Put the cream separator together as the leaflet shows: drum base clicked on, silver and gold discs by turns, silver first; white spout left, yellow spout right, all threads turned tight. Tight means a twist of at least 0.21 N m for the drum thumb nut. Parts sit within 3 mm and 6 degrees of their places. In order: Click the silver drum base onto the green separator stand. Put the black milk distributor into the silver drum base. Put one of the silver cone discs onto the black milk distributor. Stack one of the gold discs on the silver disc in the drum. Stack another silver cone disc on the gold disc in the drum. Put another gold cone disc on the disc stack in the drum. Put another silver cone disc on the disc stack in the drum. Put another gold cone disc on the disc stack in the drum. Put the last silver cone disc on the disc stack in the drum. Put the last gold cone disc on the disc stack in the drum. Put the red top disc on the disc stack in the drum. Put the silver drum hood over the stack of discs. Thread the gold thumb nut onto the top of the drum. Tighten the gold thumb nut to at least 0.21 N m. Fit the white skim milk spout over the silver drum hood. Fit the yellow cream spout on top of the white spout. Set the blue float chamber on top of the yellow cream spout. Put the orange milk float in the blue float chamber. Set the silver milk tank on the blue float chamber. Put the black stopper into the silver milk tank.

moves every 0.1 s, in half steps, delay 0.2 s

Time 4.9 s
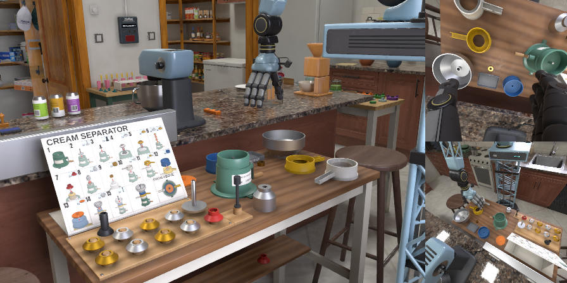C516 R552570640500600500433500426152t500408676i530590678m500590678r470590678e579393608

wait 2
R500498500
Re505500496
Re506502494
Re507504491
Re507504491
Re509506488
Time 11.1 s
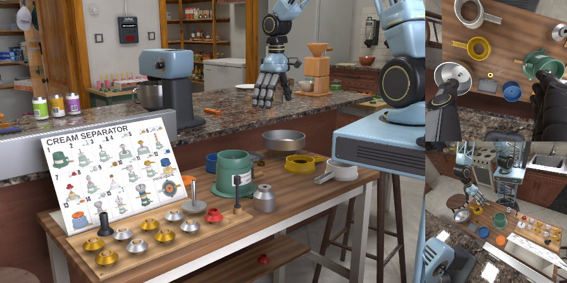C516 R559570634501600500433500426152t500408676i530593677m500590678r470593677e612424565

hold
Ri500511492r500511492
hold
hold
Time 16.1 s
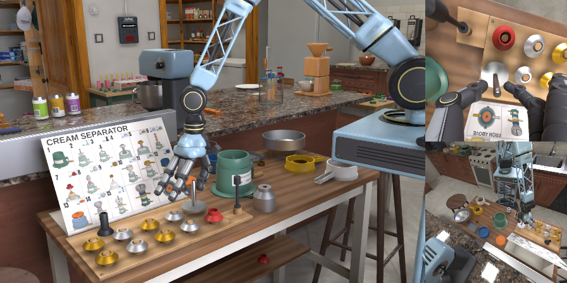C516 R481621544496600496432495427032t500471676i530617664m500526678r470619662e545453548

Rt500504500m500495500
Rt500504500m500495500
Rt500504500m500495500
Rt500504500m500495500
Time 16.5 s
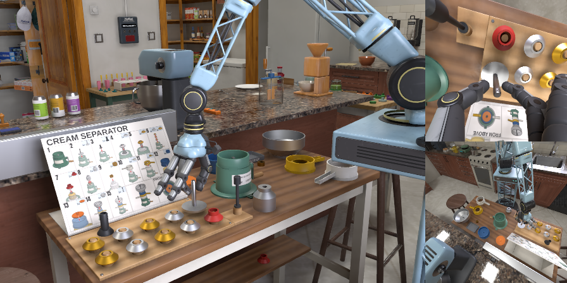C516 R481621544496600496432495427024t500474676i530620661m500522678r470619662e545453548

Rt500504500m500495500
Rt500504500m500495500
Rt500504500m500495500
Rt500504500m500499500
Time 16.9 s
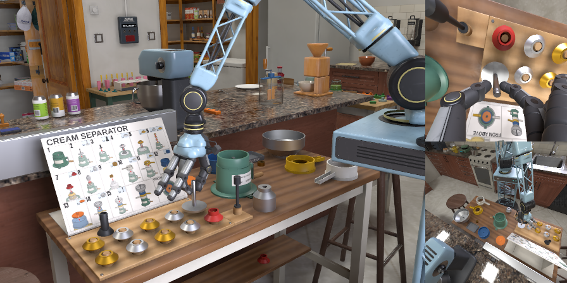C516 R481621544496600496432495426015t500478675i530620661m500516678r470619662e545453548

Rt500504498i500504497m500491496r500505495
Rt500514494i500501499m500476488r500502498
Rt500523489i500496503m500462478r500498501
R500496500t500525487i500492506m500461476r500495504
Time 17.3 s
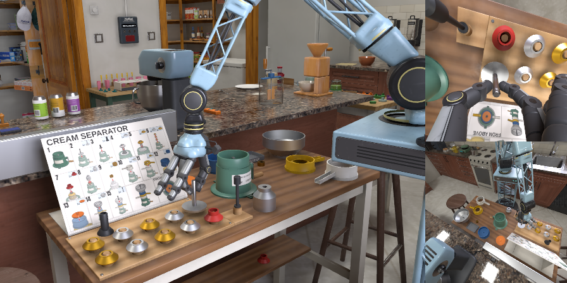C516 R481621544496600496432495427010t500481676i530621660m500515678r470619662e545453548

R500478500t500526487i500492506m500461476r500495504
R503458501i500492506r500497502
R512442515i500492505r500497502
R522434530i500492505
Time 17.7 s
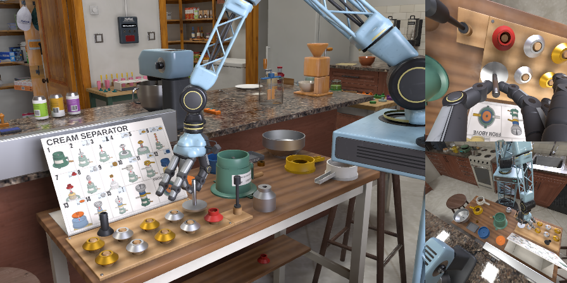C516 R481620544497600496432495427007t500482675i530615665m500512677r470612668e546453548

R535428549i500492505r500497502
R545424560i500492505r500497502
R550424569500500500500i500492505
R550426569
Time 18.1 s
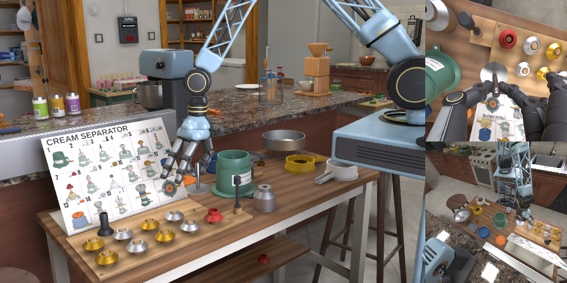C516 R485606550496600496432494426007t500482675i530606671m500512677r470609670e557444550

R554434572
R556442578
R560458585i500500499
R564472588
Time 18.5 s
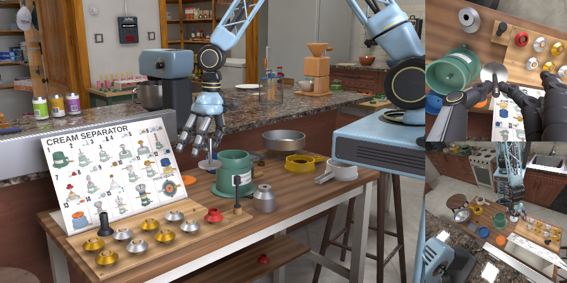C516 R496591564495600496433494426007t500482675i530599675m500512677r470606671e574434554

R564486588
R560496583i500497501
R543508561
R526516535
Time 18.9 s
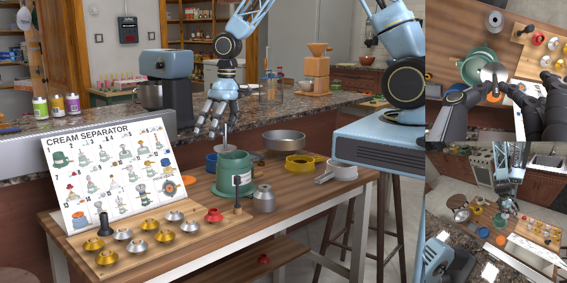C516 R509585582496600496433494426007t500482675i530598675m500512677r470606671e586430559

R509514514
hold
hold
R500498500
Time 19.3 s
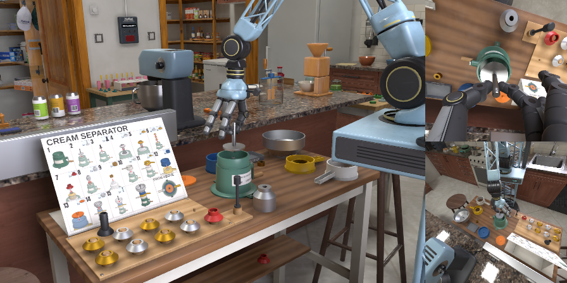C516 R516587591496600496433494426007t500482675i530595676m500512677r470606671e588430564

hold
hold
hold
R498506501501500504500
R499514503502500506500
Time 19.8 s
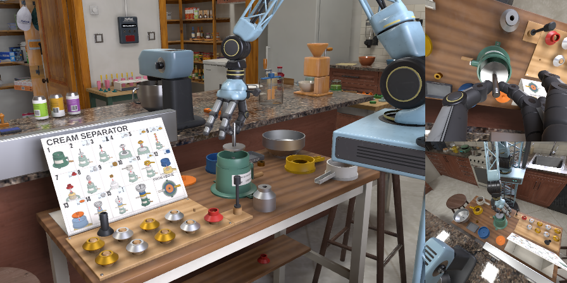C516 R516587591496600496432494426007t500482675i530595676m500512677r470606671e588430564

R501522502
R500526500499500503500
R500526500
R502522499e484508504
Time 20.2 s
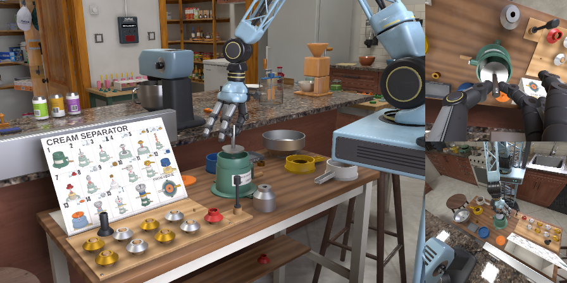C516 R515590592494600497433493426007t500482675i530595676m500512677r470606671e587431565

R502520499e483508500
R500520500e487508505
R500520500e490510508
R502524499e486512509
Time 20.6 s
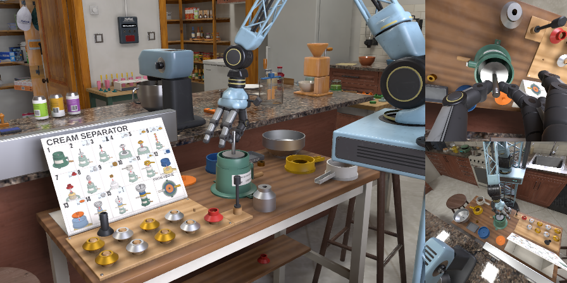C516 R515595591493600496433492426007t500482675i530595676m500512677r470606671e584433567

R502524499e488512509
R504520499e490508508
R502512499501500497500e492506503
R502502499501500496500e496502499
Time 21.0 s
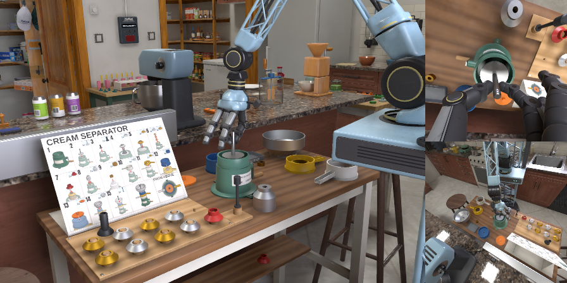C516 R515596592492600496433492426006t500484674i530595676m500513677r470606671e583434567

R502494499499500498500e503498497
R504490499
R504488499501500502500
hold
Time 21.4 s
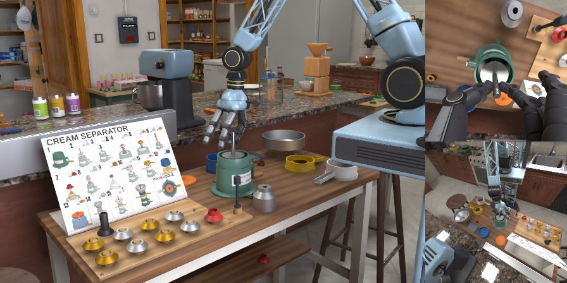C516 R515596592494600496433493426007t500483674i530595676m500513677r470606671e584434567

hold
Rt500513495m500478490
Rt500500499m500499500
Rt500499500m500501500
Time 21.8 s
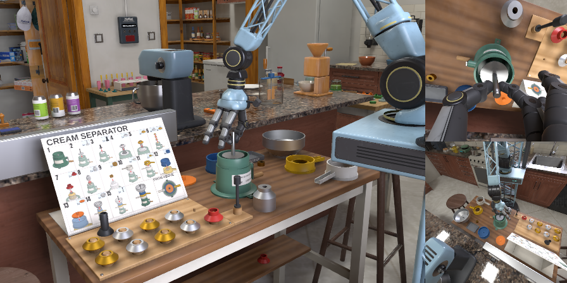C516 R515595592493600496433493426007t500483674i530595676m500513677r470606671e584434567

hold
Rt500499500m500499499
R500500500m500500499
Rt500495500i500502499m500504499r500501499
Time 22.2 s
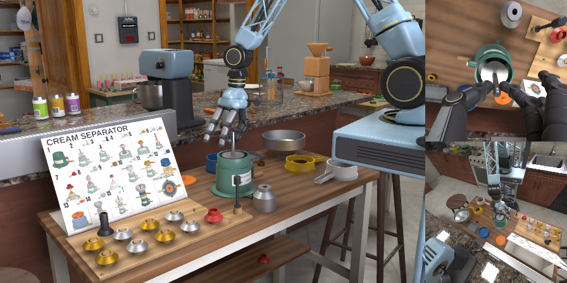C516 R515594591493600497433493426011t500481675i530595676m500516678r470606671e585433566

Rt500489500i500515492m500511499r500509493
Rt500487501i500517491m500514500r500514490
Rt500490501i500516490m500510500
Rt500495501i500515489m500505501r500510492
Ri500513490r500506495
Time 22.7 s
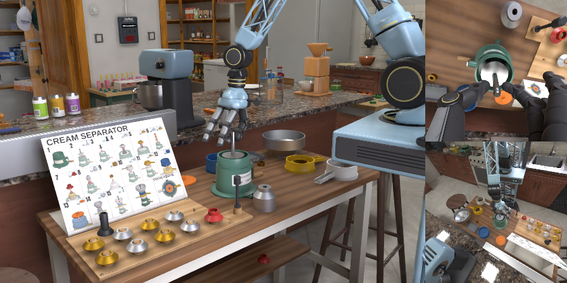C516 R515594591493600497433493426028t500473675i530606670m500525677r470613666e585433566

hold
Ri500505496r500503497
Rr500501499
Rr500501499
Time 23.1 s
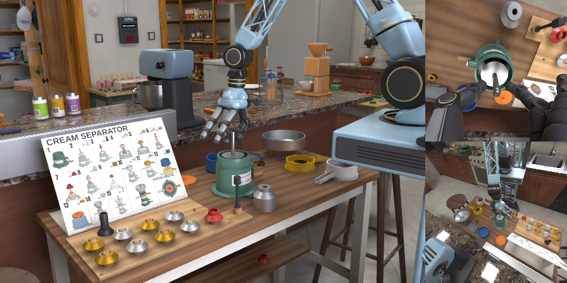C516 R515594591493600497433493426038t500468676i530622659m500530678r470624658e585433566

R500488500i500501499r500503497
R500466500r500503497
R500438500
R499412498r500503497
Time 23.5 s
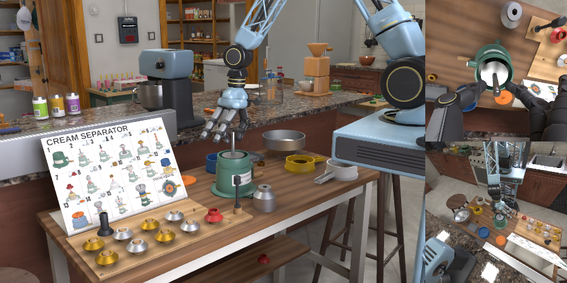C516 R515594591493600497433493426038t500468676i530624657m500530678r470623659e585433566

R481416483
R451444458
R424484438
R416514433
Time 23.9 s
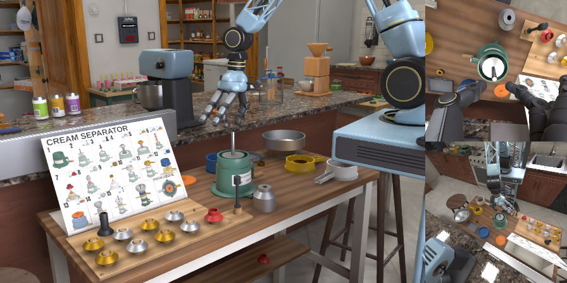C516 R515580591493600497433493427038t500468676i530625657m500530678r470622659e593426558

R416530433499500498500
R416534433
R417534430
R417534430
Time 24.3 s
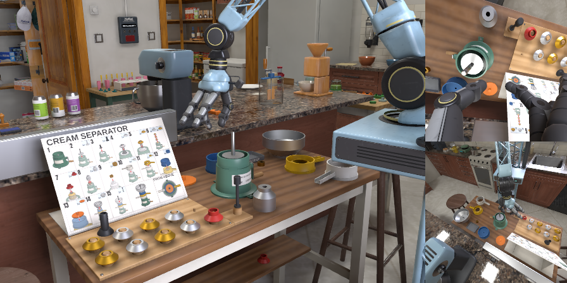C516 R500577579494600497433493426038t500468676i530625657m500530678r470622659e583430556

R417534430
R416534433500500500500
R418532432
R418532432
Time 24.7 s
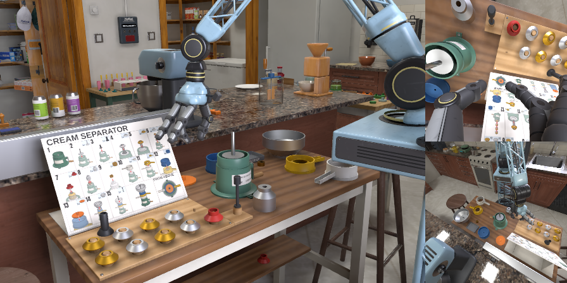C516 R480586562495600497432494427038t500468676i530625657m500530678r470622659e567437554

R418534432
R416534433500498500500
R418534432
R418534432
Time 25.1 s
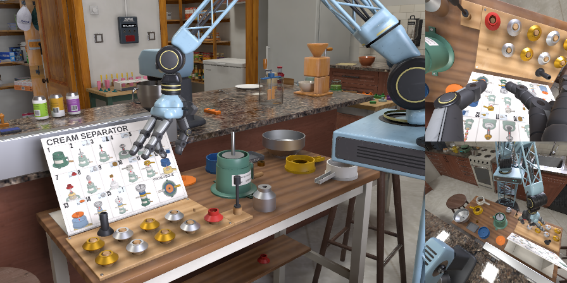C516 R462593548496600497432495427038t500468676i530625657m500530678r470622659e552447549

R418534432
R418532432
R418534432500500500500
R419534434
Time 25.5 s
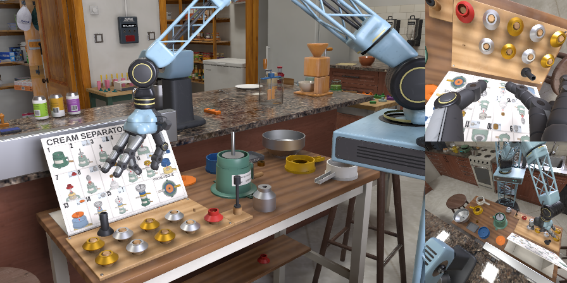C516 R445600533497600497433495426038t500468676i530625657m500530678r470622659e538459542

R419534434
R422534437
R439536450
R464540471
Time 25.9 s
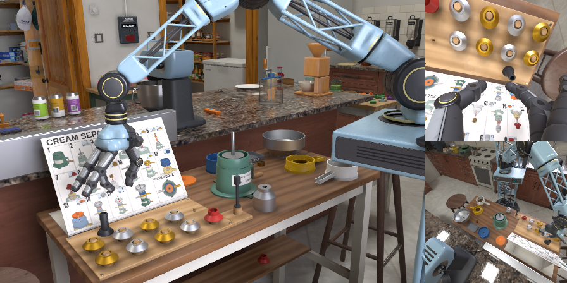C516 R430607521498600497433496426038t500468676i530625657m500530678r470622659e525475533

R486530490
R497514499
R500502500
hold
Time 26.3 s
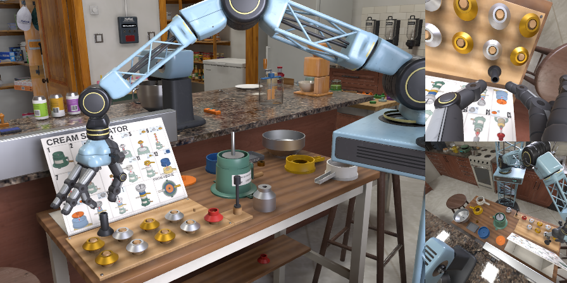C516 R418615512497600497433496426038t500468676i530625657m500530678r470622659e519487528

hold
hold
R501514502
R499530504
R498542505
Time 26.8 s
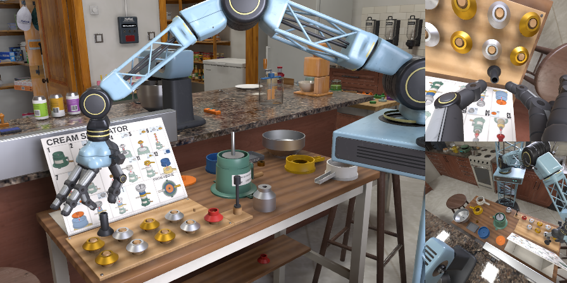C516 R418616512497600497433495426038t500468676i530625657m500530678r470622659e519486528

R497544503
R500538500
R500528500
hold
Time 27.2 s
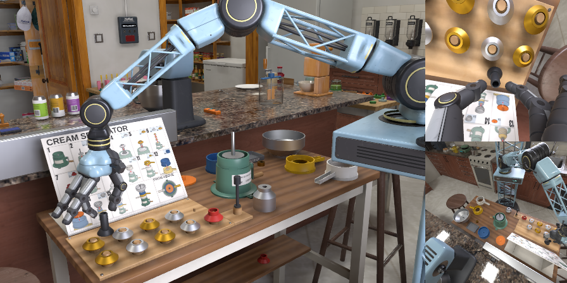C516 R418623512497600497433496426038t500468676i530625657m500530678r470622659e517492528

R500504500
hold
hold
Rt500502500m500498500r500502498
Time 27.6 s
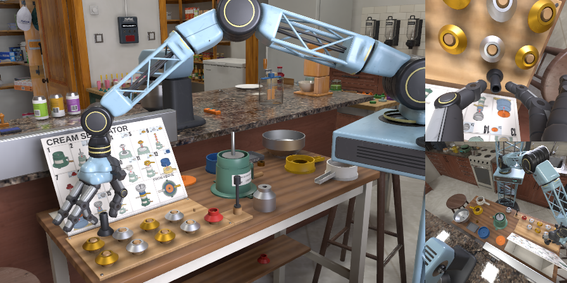C516 R418627512497600497433495426038t500468676i530625657m500530678r470622659e516494528

Rt500505500m500494500
Rt500509500m500491500
Rt500511500m500489500r500503497
Rt500502500m500498499
Rt500504499i500498502m500493498r500502498
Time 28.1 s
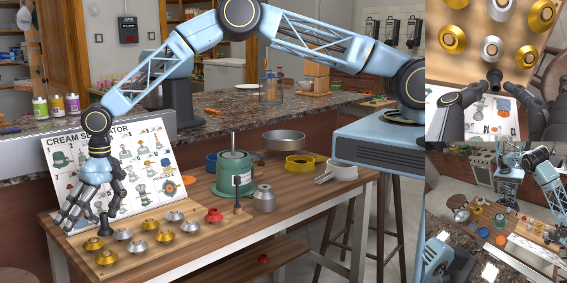C516 R418627512497600497433495426027t500474676i530625657m500524678r470621660e516494528

Rt500508497i500493506m500487495r500499501
Rt500512496i500493506m500481493r500495504
R501498502i500492506m500484494r500493506
R501488502t500511496i500492506m500484494r500492506
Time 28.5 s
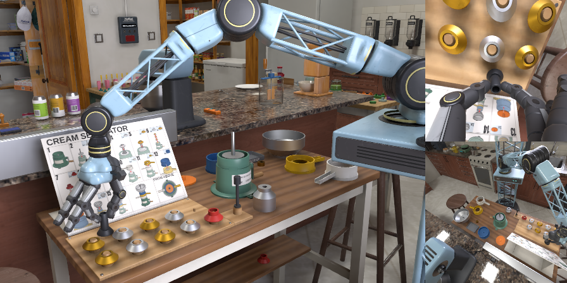C516 R418627512497600497433495426018t500477675i530621660m500518677r470619662e516494528

R502478499i500492506r500493505
R502470499i500492505r500495503
R505468502499500498500i500492505r500499501
R521464518499502498500i500492505r500501499e517462507
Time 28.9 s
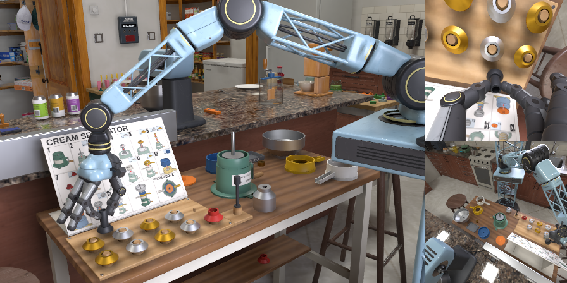C516 R418624512496600497433495426017t500478675i530612667m500518677r470608670e516492528

R543460536i500492505
R563458552500504500500i500492505
R573458561
R578458563499504498500
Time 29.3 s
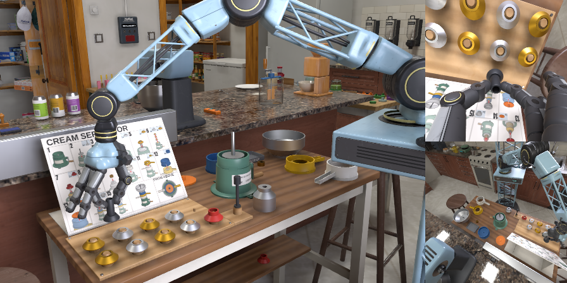C516 R424617517497600497432495427017t500478675i530602673m500518677r470604673e520484530

R578458563499504498500
R578458563499504498500
R578460563499504498500
R578460563499504498500
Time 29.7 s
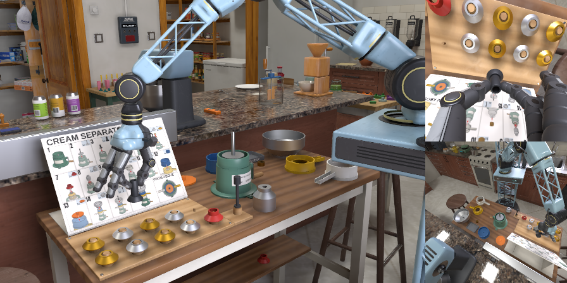C516 R438609529496600497430495429017t500478675i530598676m500518677r470603674e531468538

R576460562501504497500
R576458562501504497500
R576458562499504498500
R578460563499504498500
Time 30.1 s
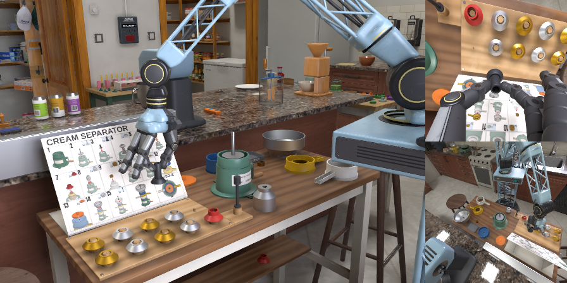C516 R456600543496600497428495431017t500478675i530598676m500518677r470603674e544454545

R578460563499504498500
R577460561501504497500
R576460564501504497500
R576460564499504498500
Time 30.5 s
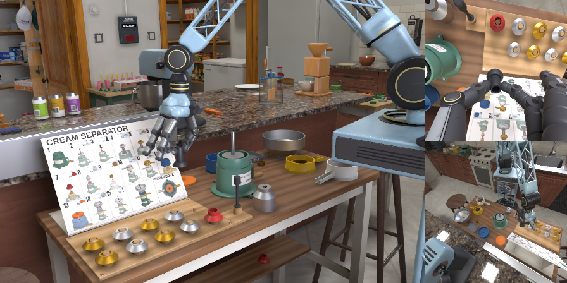C516 R473591557496600497426495433017t500478675i530598676m500518677r470603674e558443551

R576460564499504498500
R578458563499504498500
R577458561499504498500
R576460562499504498500
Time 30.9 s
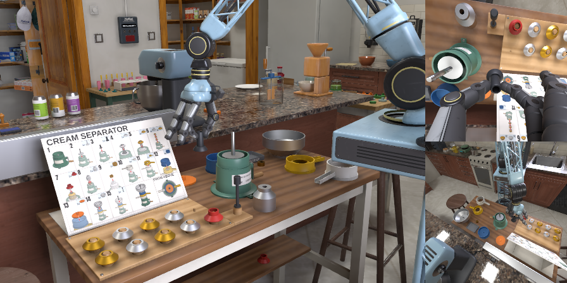C516 R489582570496600497424495435017t500478675i530598676m500518677r470603674e572434554

R576462562502504499500
R576468562502504499500
R572478557499504498500
R552494545499504498500
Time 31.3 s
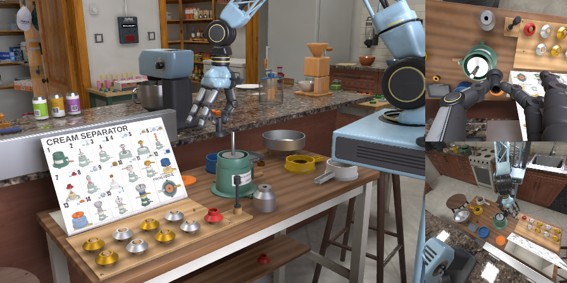C516 R503575581496600497422495437017t500478675i530598676m500518677r470603674e587428554

R534504530
R517506513
hold
hold
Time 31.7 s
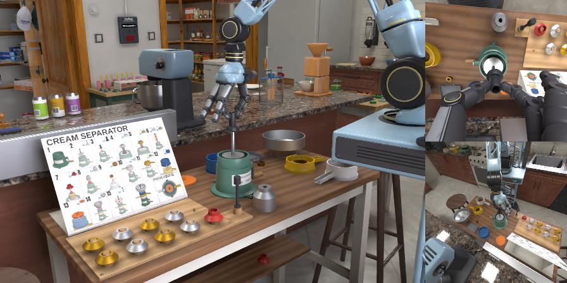C516 R515573591496600497421495439017t500478675i530598676m500518677r470603674e594425555

hold
hold
hold
hold
R500508500501500502500
